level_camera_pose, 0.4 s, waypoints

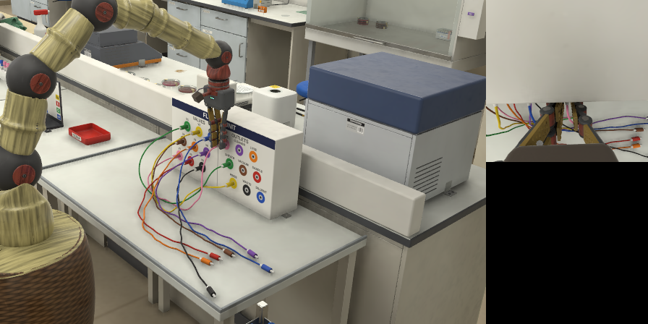R -42 696 1769, 4 100 3, 69 0 -73, 12. Base. Camera 889, 2 39 92, 100 -4 0
R490674692504600503569500427012 B500500500

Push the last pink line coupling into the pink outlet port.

R490674692504600503569500427000 B501500500
